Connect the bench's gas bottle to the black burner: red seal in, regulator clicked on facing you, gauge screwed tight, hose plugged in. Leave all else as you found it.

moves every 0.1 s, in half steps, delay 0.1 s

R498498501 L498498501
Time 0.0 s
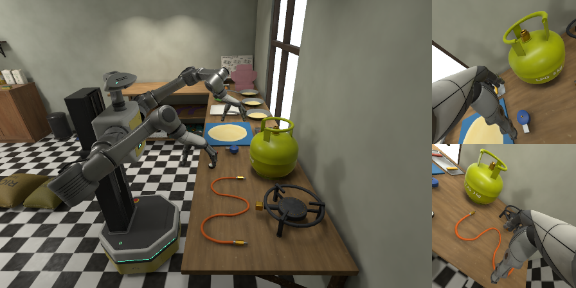C530 R479626430500600500600500508104t509490633i525612635m507613635r489613631e390606373 L520624535500600500400500492104t509510633i525388635m506387635r489387631e453577611

R498494501 L498494501
R498486501e500484500 L498486501e502492499
R498476501e500474500 L497476503e502480499
R495466503e500464500 L497466503e502468499
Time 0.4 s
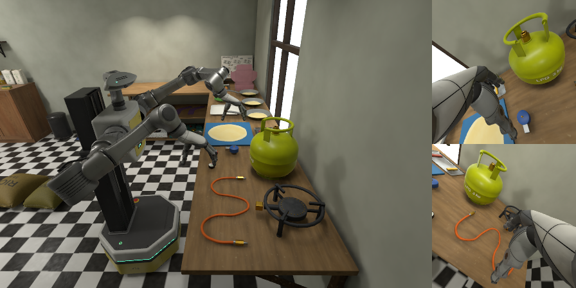C530 R479623430500600500600500508104t509490633i525612635m507613635r489613631e390604373 L520621535500600500400500492104t509510633i525388635m506387635r489387631e453575611

R495456503e499454502 L498456501e501460496
R498446501e499446502 L498446501e501456496
R498442501e499442502 L498444501e501456496
R498448501e499448502 L497450503e501458496
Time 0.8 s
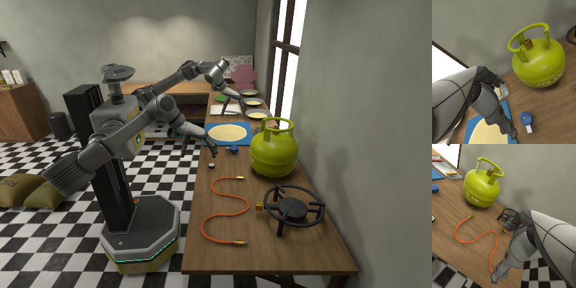C530 R479614430500600500600500507104t509490633i525612635m507613635r489613631e390596373 L520612535500600500400500492104t509510633i525388635m506387635r489387631e453568610

R498458501e500456500 L498460501e503464497
R498458501e500454500 L498458501e503462497
R498454501e499450502 L498454501e503458497
R496454501e499452502 L497454503e501458498
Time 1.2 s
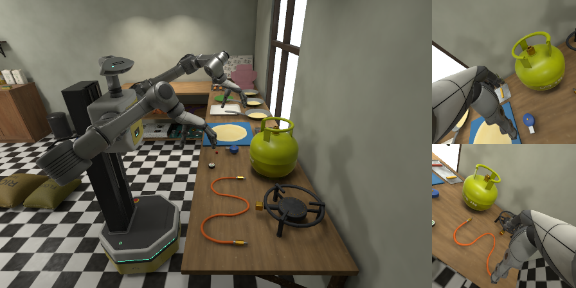C530 R479604430500600500600500507104t509490633i525612635m507613635r489613631e390586373 L520602535500600500400500492104t509510633i525388635m506387635r489387631e453559610

R495458503e500456500 L497458503e502462499
R497458503e500454500 L498458501e503462497
R498456501e499452502 L498458501e503460497
R498456501e499452502 L498456501e503460497
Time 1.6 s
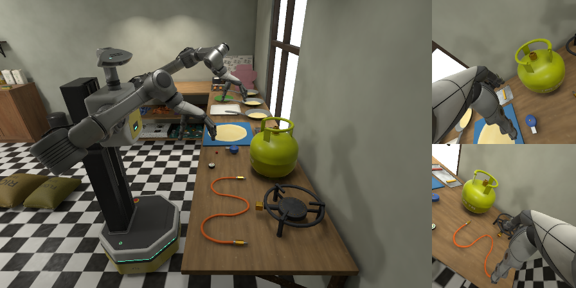C530 R479595430500600500600500508104t509490633i525612635m507613635r489613631e390577373 L520593535500600500400500492104t509510633i525388635m506387635r489387631e453549610

R498454501e500452500 L497454503e503460497
R498454501e500452500 L497454503e503458497
R496454501e500452500 L497454503e501458496
R495456503e499454502 L498456501e501460496
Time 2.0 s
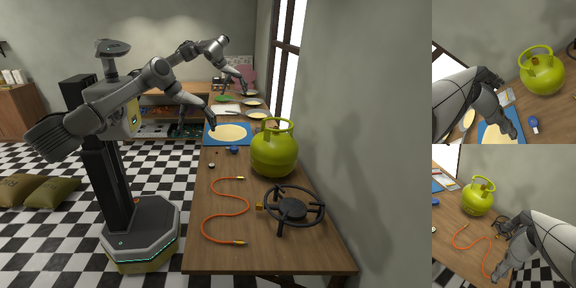C530 R479586430500600500600500507104t509490633i525612635m507613635r489613631e390568373 L520584535500600500400500492104t509510633i525388635m506387635r489387631e453540611

R497458503e499454502 L498458501e503464497
R498462501e500456500 L498462501e505466497
R498468501e500462500 L497472503e504466499
R497480503e500474500 L497482503e502478499
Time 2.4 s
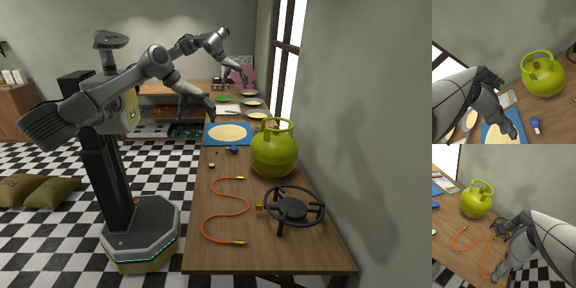C530 R479577430500600500600500508104t509490633i525612635m507613635r489613631e390557373 L520575535500600500400500492104t509510633i525388635m506387635r489387631e453529611

L498490501
R496496501
L498496501
hold
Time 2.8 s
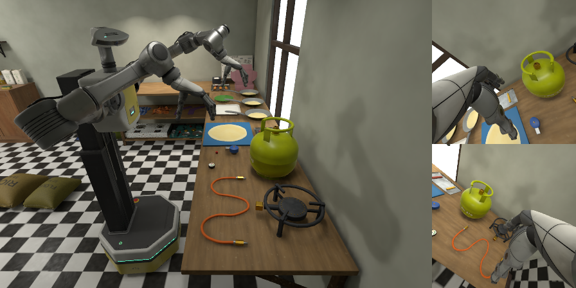C530 R479576430500600500600500507104t509490633i525612635m507613635r489613631e390557373 L521574535500600500400500492104t509510633i525388635m506387635r489387631e453528611

hold
B501500499
B506501492
B515502479
B525504465
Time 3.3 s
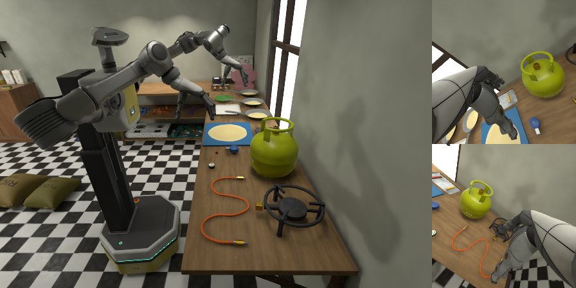C530 R478576429500600500600500507104t509490633i525612635m507613635r489613631e390557373 L521574534500600500400500493104t509510633i525388635m506387635r489387631e455528610

B535505452
B542505442
B547505436
B551505431
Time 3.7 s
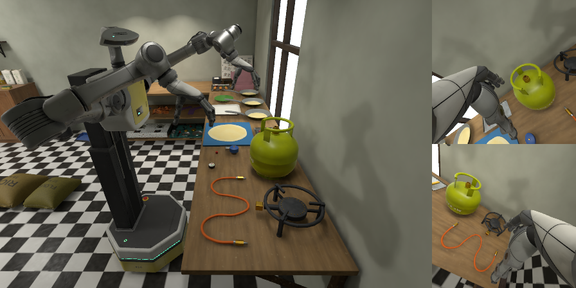C530 R479576413500600500600500491104t509490633i525612635m507613635r489613631e380556372 L538574510500600500400500509104t509510633i525388635m506387635r489387631e488528592

B552505429
B550505431
B546505437
B540505444
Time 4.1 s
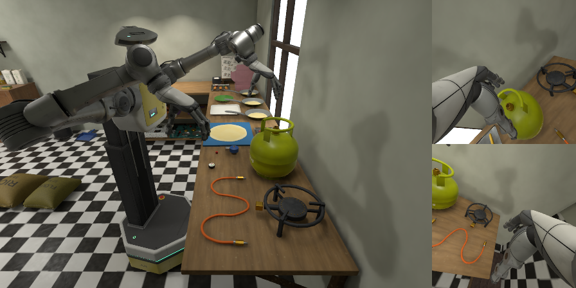C530 R475576392500600500595500470104t509490633i525612635m507613635r489613631e370557372 L552574474500600500405500530104t509510633i525388635m506387635r489387631e520528566

B533504454
B524503466
B514502481
hold
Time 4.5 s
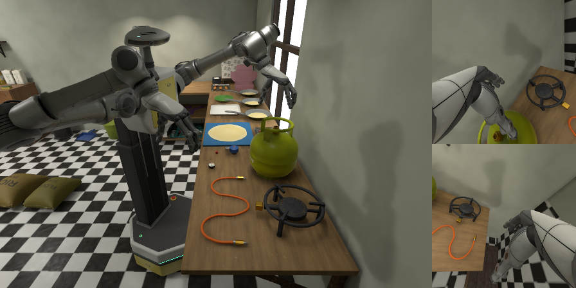C530 R470576381500600500591500459104t509490633i525612635m507613635r489613631e365558373 L557574453500600500409500541104t509510633i525388635m506387635r489387631e533527552

hold
hold
hold
hold
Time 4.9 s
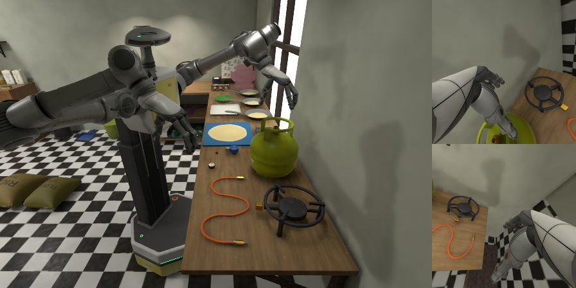C530 R469576381500600500591500458104t509490633i525612635m507613635r489613631e364557373 L556573452500600500409500542104t509510633i525388635m506387635r489387631e535528550

hold
hold
hold
hold
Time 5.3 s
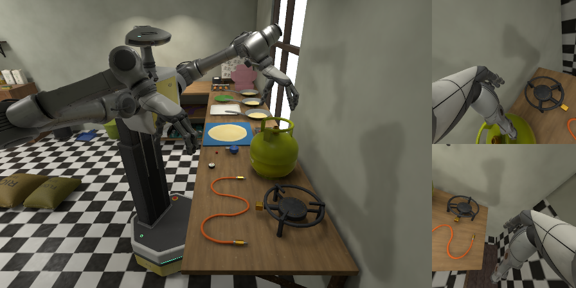C530 R470576380500600500591500458104t509490633i525612635m507613635r489613631e365557373 L557574451500600500409500542104t509510633i525388635m506387635r489387631e535528550

L499498504
L499500502r499517501
Lr499546491
Li501500500r500565460
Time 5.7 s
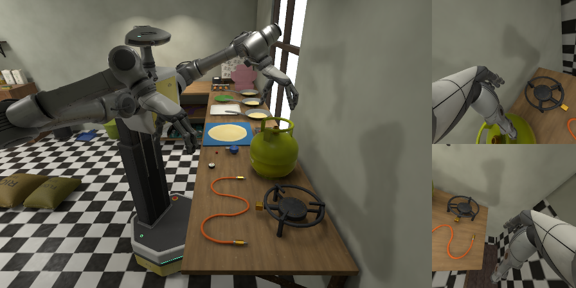C530 R470576380500600500591500458104t509490633i525612635m507613635r489613631e365557373 L557574452500600500409500542104t509510633i525388635m506387635r488399632e535528550

Lr501547443
Lr502519455
hold
Lr500500494
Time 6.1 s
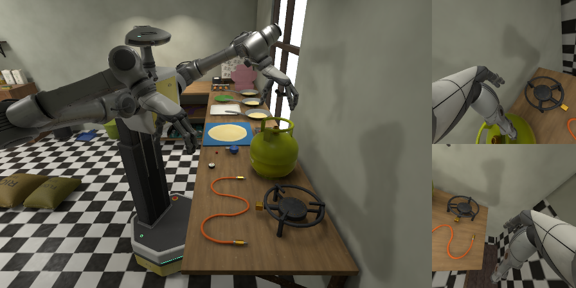C530 R470576380500600500591500458104t509490633i525612635m507613635r489613631e365557373 L557574452500600500409500542104t509510633i526388635m506387635r489457577e535528550

Lr500499498
Ri499500500m500496500
Ri497500500m499475496r499483501
Ri494500500m499446477r499454491
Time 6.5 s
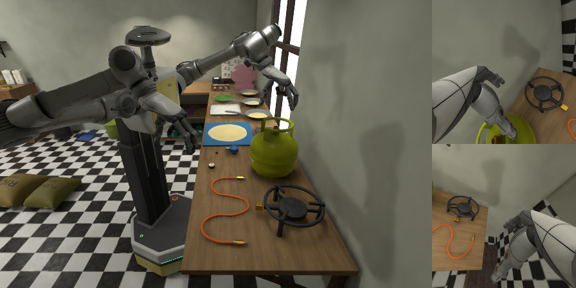C530 R470576380500600500591500458104t509490633i524612635m506609635r489612631e365557373 L557574452500600500409500542104t509510633i526388635m506387635r489456572e535528550

Ri493500499m500445459r500435460
Rm501468455r501453443
Rm501489473r502482455
Rm501497490
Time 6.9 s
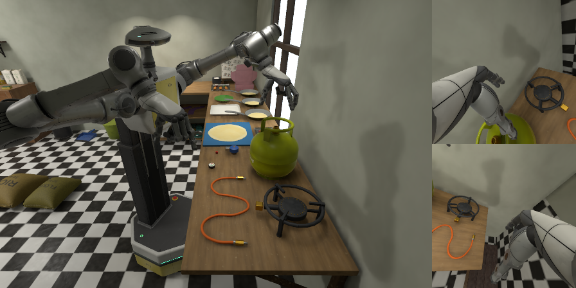C530 R470576380500600500591500458075t509490633i517612634m506549589r488543583e365557373 L557574452500600500409500542104t509510633i526388635m506387635r489456572e535528550

Rm500498494r500500494
Rr500500498
Rm500500497
hold
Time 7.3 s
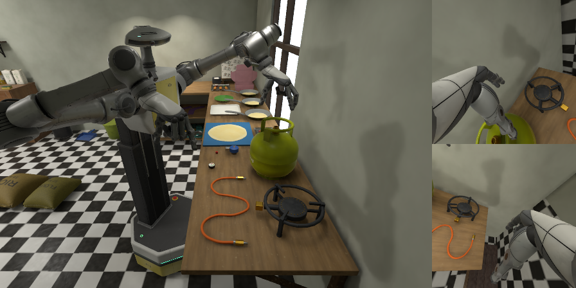C530 R470576380500600500591500458074t509490633i517612634m507547580r489543572e365557373 L557574452500600500409500542104t509510633i526388635m506387635r489456572e535528550

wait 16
R500506500498494499500t501504501i500493502 L487502509500496500500t501496501i500502501m500502500
R502516499498490501500t501507501i500489502 L473506513500490500500t501493501i500506501m500505500
R504522499498486501500t502509500i500488501 L455512521500484500500t501491500i500509500m500508500
R505524497496482501500t502510500i500489500 L441518527500480500500t502490500i500508499m500510500
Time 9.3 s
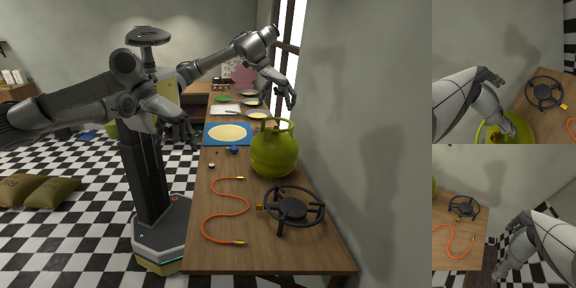C530 R470578380499600499593501463063t510496634i517603636m507547580r489543572e365559373 L553575453500600500407500537096t510504634i526394637m506391635r489456572e534526551

R507534496496478501500t502510500i500490500 L430526537500474500500t502490500i500505498m500511500
R510542494494474500500t502510500i500490500 L421534545500470500500t502490500i500505499m500511500
R512550493492468500500t502510500i500490500 L419544554502466501500t502490500i500507500m500510500
R515556492491464502500t502510500i500489500 L421552561501464502500t502490500i500510500m500510500
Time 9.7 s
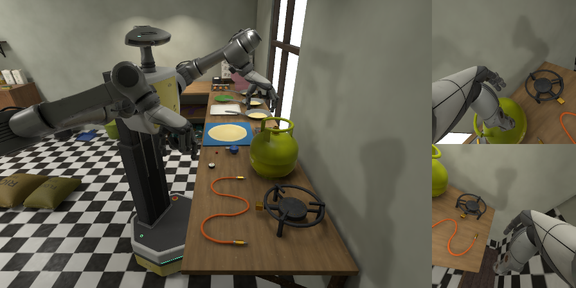C530 R472585378499600496597500477046t511507634i517591636m507547580r489543572e365562372 L540581460501600499402501521074t511493634i526401635m506403635r489456572e533524551

R515562490491460502500t502510500i500489500 L426558565501464502500t502490500i500510500m500510500
R516564488490458499500t501509500 L433564569502464501500t502491500i500510500m500511500
R516568488490458497500t501508500i499495499 L443570571504464501500t501491500i500510500m500511500e503514482
R516568488490458497500t501507500i499496499 L451574574503464503500t501491500i500511500m500511500e497502482
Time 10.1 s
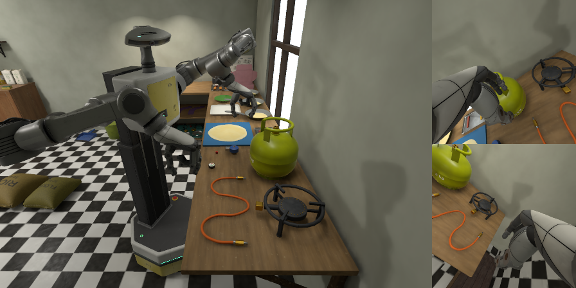C530 R476599375500599489600501506027t513519634i517578636m507547580r489543572e366569371 L525593473501600499400501494049t513481634i526414635m506417635r489456572e533525549

R516566488490456497500t499502500i500493499r500500499 L460578576501466502500t500497500i500510500m500505500e501508488
R516566488491456495500t501516496i503478494m500500497r500500497 L466578580502468501500t500498500i500504500m500503500
R517568490491456495500t500501500i500500501m500501500r499500500 L467580580502468501500t500501500i500499500e517538490
R518566488491458495500t500503500i500501501m500500501r500500501 L470582579501468502500t501491498i500503499m500505498r500500499e507526483
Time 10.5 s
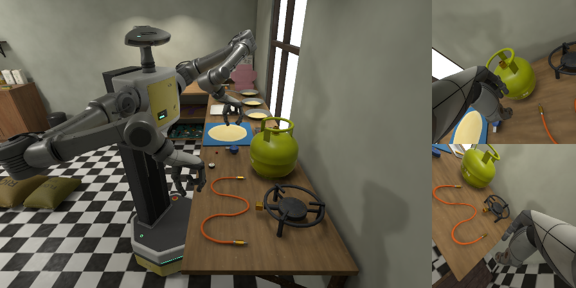C530 R480614371506598484592500538013t515528633i517567633m507547579r489544570e368580370 L516610488501600499405500470032t515474634i526426635m506426635r489456572e534527547

R516568488491458493500t499495502i498511503 L470582577501468502500t500499500i500501500m500501500r500501500e509528484
R514568487491456493500 L470580579502468501500t500499500m500501500e516548486
R514568487491456493500 L470580579502468501500t500490498i499505499m500505499r500500498e522564489
R516566486494456492500i500502500 L472582579501468502500t500501500i500501500m500499500r500499500
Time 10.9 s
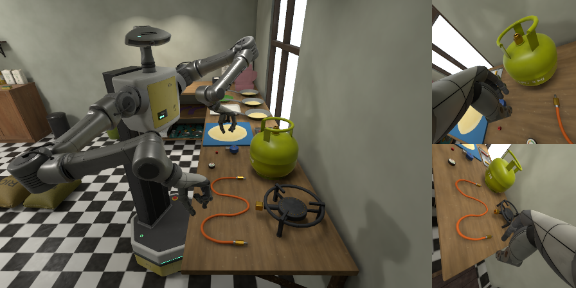C530 R484629368516597481575500566016t515528634i516572635m507547580r489544571e373591370 L510627504501600499415500448027t515471634i526426635m506429635r489457571e536535544

R516566486494456492500 L470580577501468502500t500498500i500501500m501500500
R514566485494458492500 L470580577502470501500t499506502i501498501m500496501r500500501
R514564485494460492500 L470580577502470501500m500498501
R514560487494462492500 L470578577500468500500
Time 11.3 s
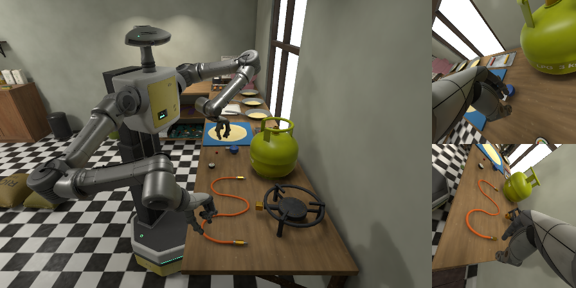C530 R488645364527595485550499586017t515527634i516574636m507547580r489544571e381602371 L504645521500600499429500430024t515469634i526428635m507429635r489456571e541552544

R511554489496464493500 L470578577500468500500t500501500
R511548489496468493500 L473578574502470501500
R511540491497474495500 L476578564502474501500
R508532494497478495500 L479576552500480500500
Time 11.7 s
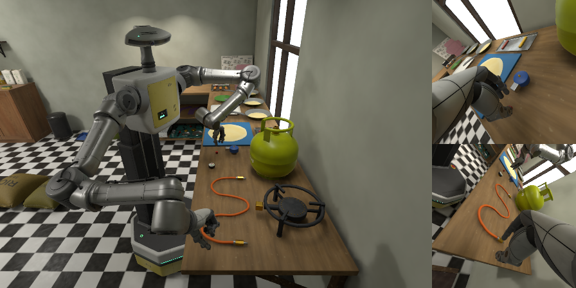C530 R492657362537593491525499597017t515527634i516574636m507547580r489544571e390610373 L498663537500600500447500415028t515471634i526427635m507428636r489456571e544571550

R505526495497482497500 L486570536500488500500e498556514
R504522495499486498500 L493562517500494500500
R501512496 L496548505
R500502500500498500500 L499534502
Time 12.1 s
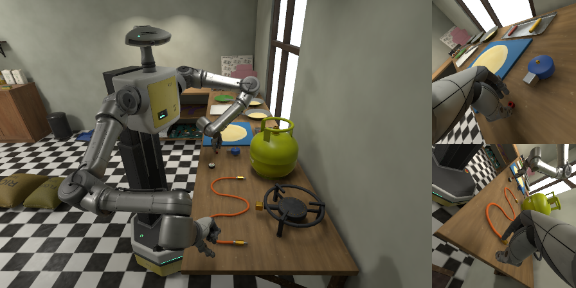C530 R493664360540591496511500599017t515527634i516574636m507547580r489544571e396613374 L495678544500600500456500410028t515471634i526427635m507428636r489456571e544585553

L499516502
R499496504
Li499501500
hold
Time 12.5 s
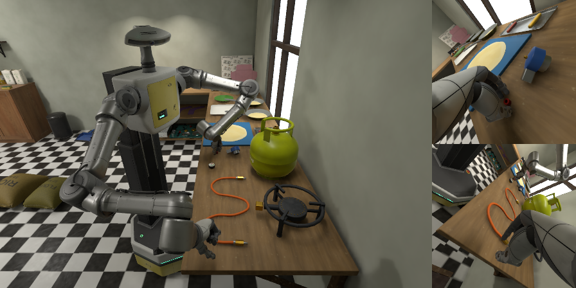C530 R493664360540591496510500599017t515527634i516574636m507547580r489544571e396613374 L495682544500600500457500410028t515471634i526427635m507428635r489456571e543588553

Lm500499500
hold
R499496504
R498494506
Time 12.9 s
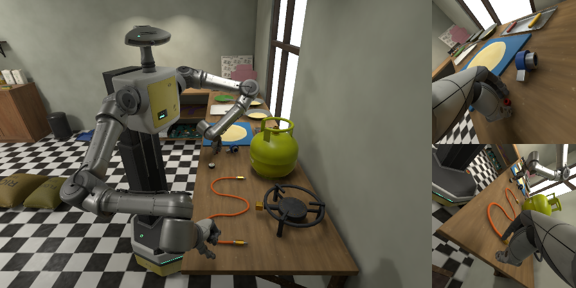C530 R493664360540591496510500599017t515527634i516574636m507547580r489544571e397613374 L495682544500600500457500410028t515472634i525427635m507427635r489456571e543588553

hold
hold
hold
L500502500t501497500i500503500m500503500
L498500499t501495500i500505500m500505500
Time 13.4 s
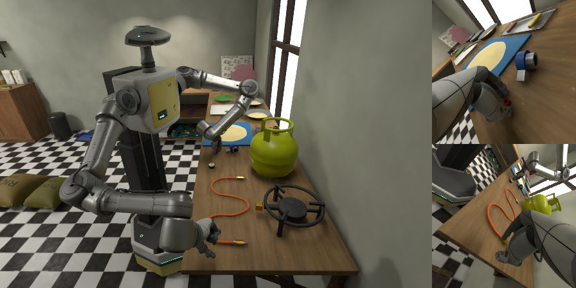C530 R493664360540591496510500599017t515527634i516574636m507547580r489544571e396613374 L495682544500600500456500410028t515472634i525427635m507427635r489456571e543588553

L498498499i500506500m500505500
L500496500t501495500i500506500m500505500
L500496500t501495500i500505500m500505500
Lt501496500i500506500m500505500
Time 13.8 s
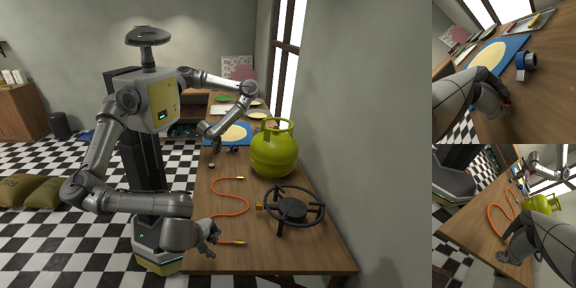C530 R493664360540591496510500599017t515527634i516574636m507547580r489544571e396613374 L495682544500600500457500410016t516466634i525434636m507434635r489456571e543588553

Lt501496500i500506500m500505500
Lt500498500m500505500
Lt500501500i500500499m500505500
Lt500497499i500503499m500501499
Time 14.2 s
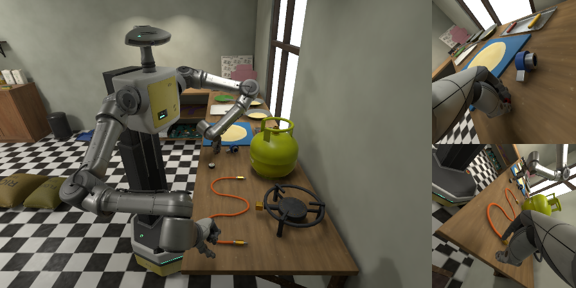C530 R493664360540591496510500599017t515527634i516574636m507547580r489544571e396613374 L495682544500600500457500410009t516464635i526439636m507440636r489456571e543588553

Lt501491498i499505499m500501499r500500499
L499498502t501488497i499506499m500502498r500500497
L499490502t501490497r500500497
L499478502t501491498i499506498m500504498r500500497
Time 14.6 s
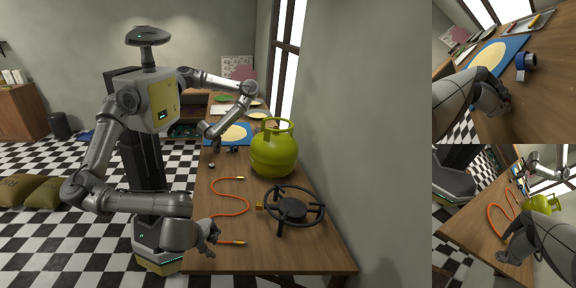C530 R493664360540591496510500599017t515527634i516574636m507547580r489544571e396613374 L495681544500600500456500410007t516462634i526439636m507439635r489456569e543587553

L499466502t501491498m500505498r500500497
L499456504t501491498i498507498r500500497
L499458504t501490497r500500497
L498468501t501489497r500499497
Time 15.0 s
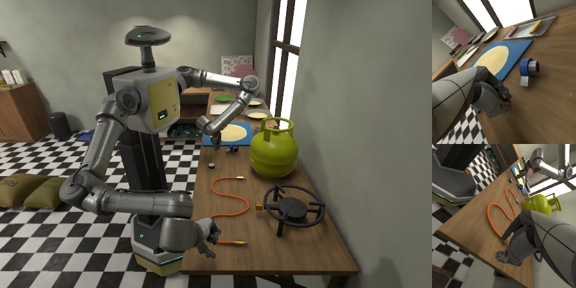C530 R493664360540591496510500599017t515527634i516574636m507547580r489544571e396613374 L495674544500600500456500410007t516463635i526440636m507440635r489456565e544582553

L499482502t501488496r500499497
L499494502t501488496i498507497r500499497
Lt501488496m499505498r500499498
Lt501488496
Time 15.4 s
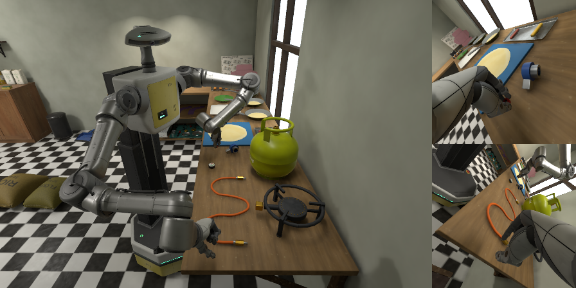C530 R493664360540591496510500599017t515527634i516574636m507547580r489544571e396613374 L495670544500600500457500410006t516463634i526440636m507440635r489455561e544579554

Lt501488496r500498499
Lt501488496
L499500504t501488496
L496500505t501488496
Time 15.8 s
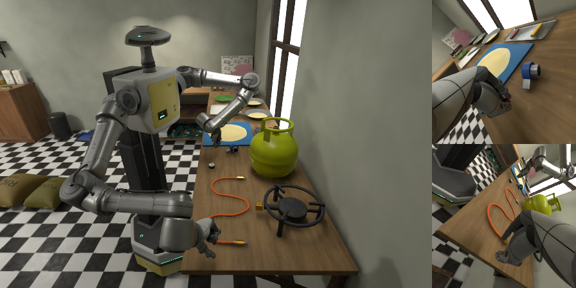C530 R493664360540591496510500599017t515527634i516574636m507547580r489544571e396613374 L495671544500600500457500410006t516462634i526440636m506440635r489453560e544579554

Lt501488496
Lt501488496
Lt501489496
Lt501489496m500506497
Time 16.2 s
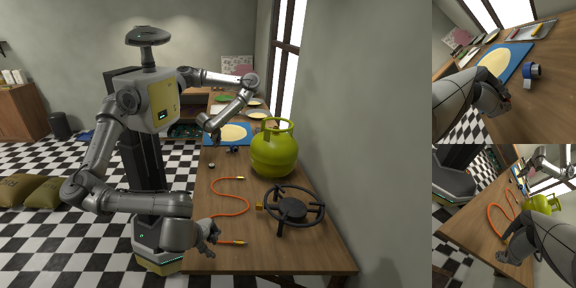C530 R493664360540591496510500599017t515527634i516574636m507547580r489544571e396613374 L495671544500600500457500410006t516462634i526440636m506440635r489453560e544579554

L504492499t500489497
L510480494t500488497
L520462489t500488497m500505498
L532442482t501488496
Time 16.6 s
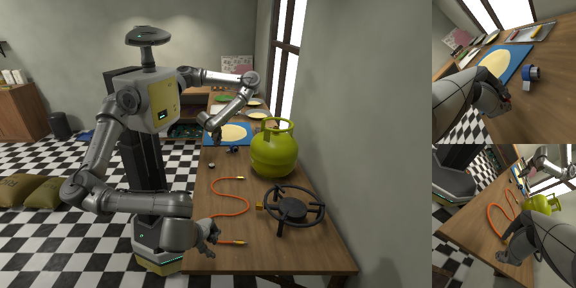C530 R493664360540591496510500599017t515527634i516574636m507547580r489544571e396613374 L496668543500600500457500410006t516463634i526440636m507440635r489453560e545577554

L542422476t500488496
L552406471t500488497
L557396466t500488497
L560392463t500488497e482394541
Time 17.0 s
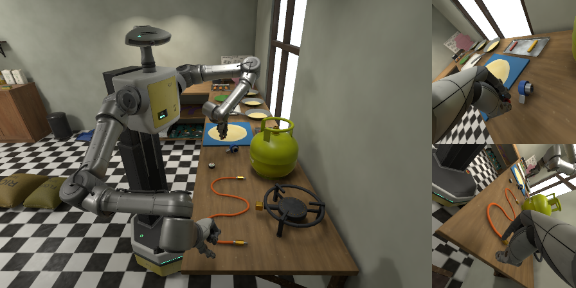C530 R493664360540591496510500599017t515527634i516574636m507547580r489544571e396613374 L508647536500600500457500410006t516463635i526440636m507440635r489453560e544554563

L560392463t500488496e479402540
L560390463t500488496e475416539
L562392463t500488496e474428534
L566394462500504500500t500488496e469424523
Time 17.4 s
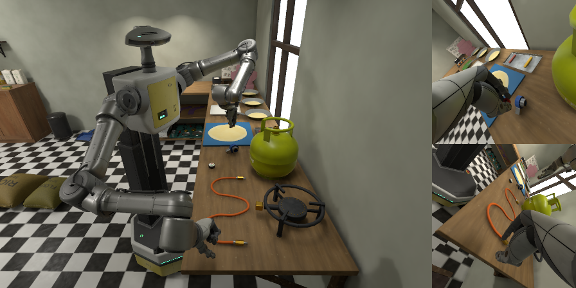C530 R493664360540591496510500599017t515527634i516574636m507547580r489544571e396613374 L521624527500600500457500410006t516463634i526440636m507440635r489453560e539534571

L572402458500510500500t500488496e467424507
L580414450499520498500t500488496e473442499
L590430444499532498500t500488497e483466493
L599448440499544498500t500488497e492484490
